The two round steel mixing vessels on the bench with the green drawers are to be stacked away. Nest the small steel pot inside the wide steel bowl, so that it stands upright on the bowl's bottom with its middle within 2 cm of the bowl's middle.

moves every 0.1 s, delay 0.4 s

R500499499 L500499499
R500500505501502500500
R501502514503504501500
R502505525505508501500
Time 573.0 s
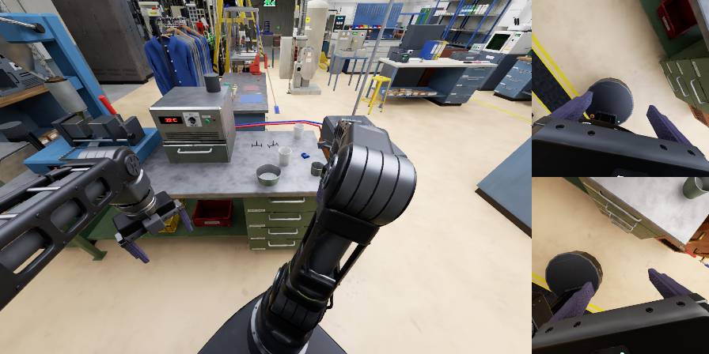C542 R564636374500600500569500572110e537546296 L436621313500600500569500573110e445546229

R503507536507512501500
R504507540508514502500
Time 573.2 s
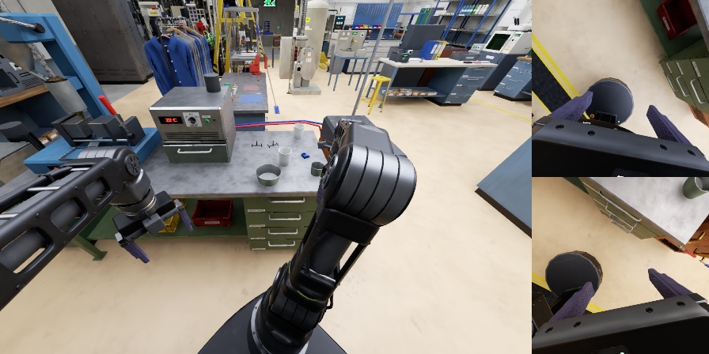C542 R564636374500600500569500572110e537547297 L437621313500600500569500573110e445546229

R504507539508515502500
R504507537509516502500 L499500498
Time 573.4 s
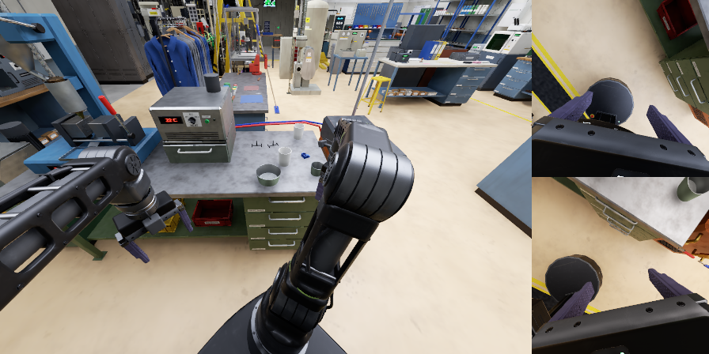C542 R565636378499600503572499569110e538547299 L437621313500600500569500573110e445546229

R504506535510516502500
R505506534510515502500
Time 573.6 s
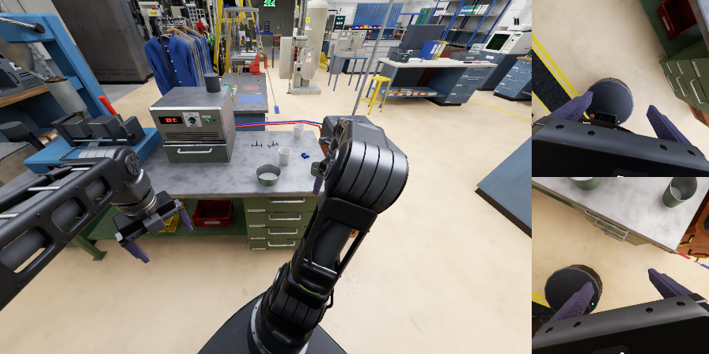C542 R565638387499600508579496561110e539549303 L437621313500600500569500573110e445546229

R505507534509515502500
R505507534509516502500
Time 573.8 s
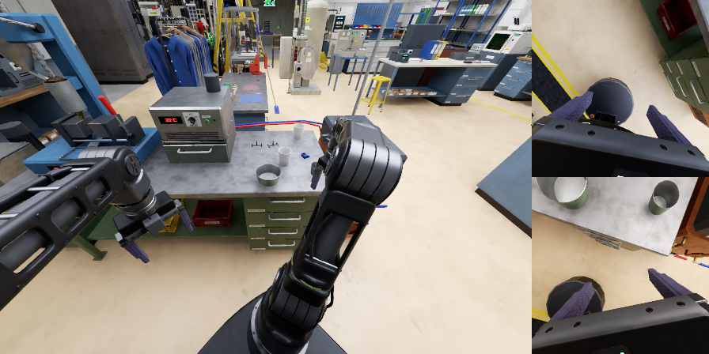C542 R566640396498599514586495551110e541551308 L437621313500600500569500573110e445546229

R505507533510516502500
R506507532510516501500
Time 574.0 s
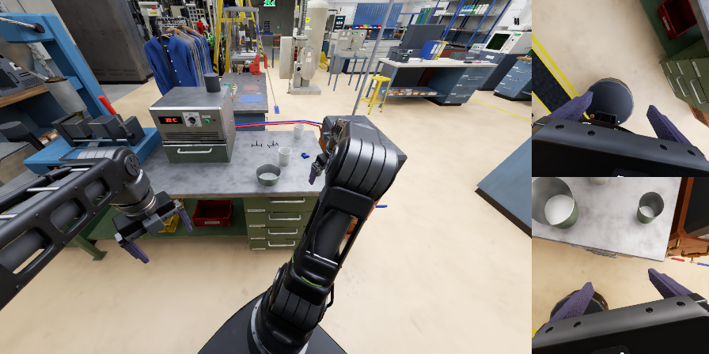C542 R567642404499598521591493540110e543552311 L436621313500600500569500573110e445546229

R507507532509516501500
R507508534509516502500
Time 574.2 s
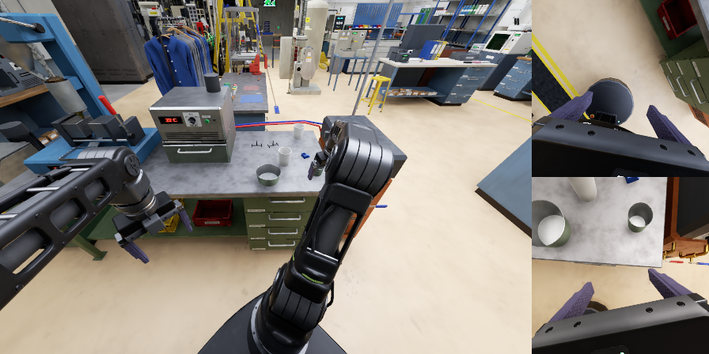C542 R568644412500596527596492528110e544554315 L436621313500600500569500573110e445546229

R507509535510516502500
R508510536510515501500
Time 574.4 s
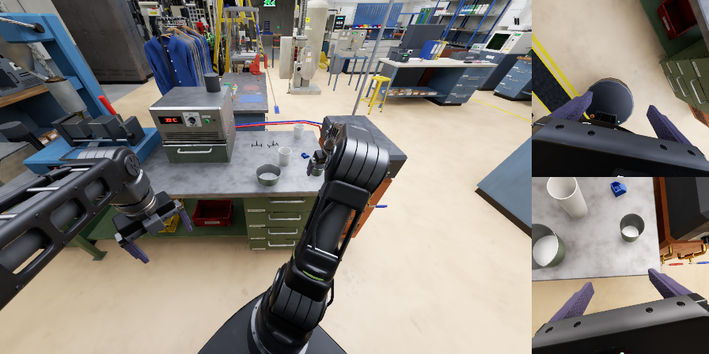C542 R569646419502594533598492516110e545556318 L436621313500600500569500573110e445546228

R509511537509515501500
R509513537509514502500
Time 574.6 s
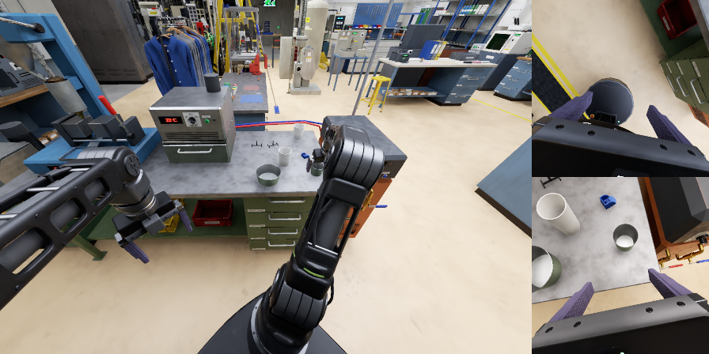C542 R571648427505592538600493503110e545559322 L436621313500600500569500573110e445546228

R510514535508512501500
R508512527505508500500
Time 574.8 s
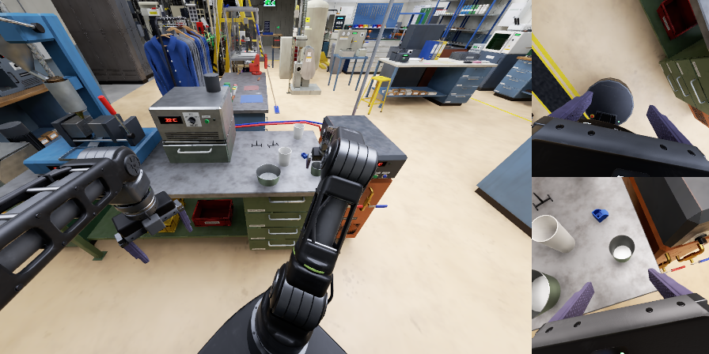C542 R572650435509589544599495490110e546562326 L436621313500600500569500573110e445546228

R505508518503504500500
R504503508
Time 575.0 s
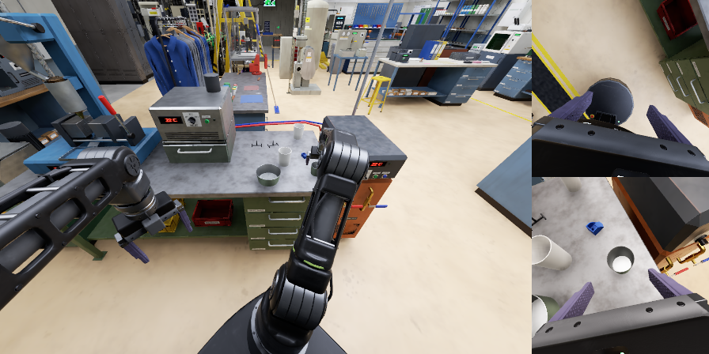C542 R574653444513587548598497479110e546566332 L436621313500600500569500573110e445546228

R502500502
hold
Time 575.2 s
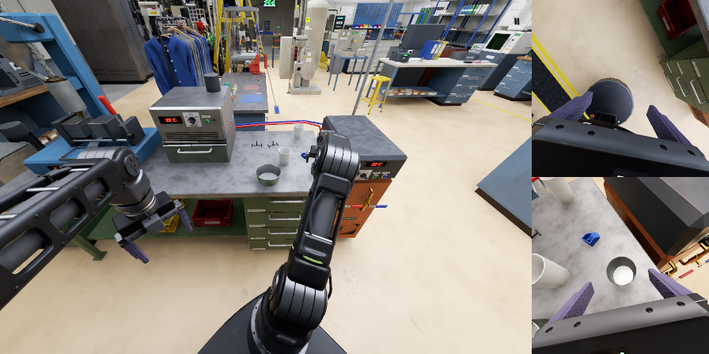C542 R576657451516585551596499471110e545571337 L436621312500600500569500573110e445546228

hold
hold
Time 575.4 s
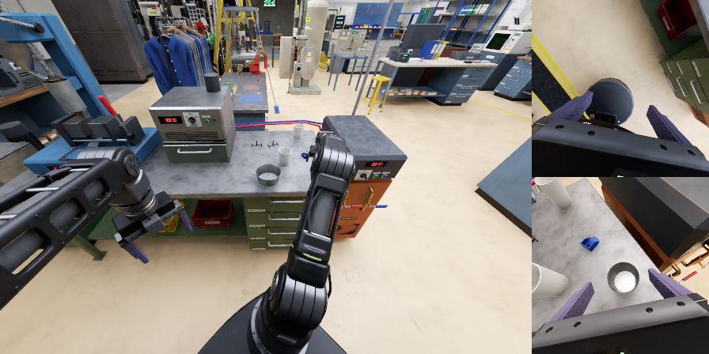C542 R577659455517584551595500469110e545575341 L436621312500600500569500573110e445546228

hold
hold
R501497497
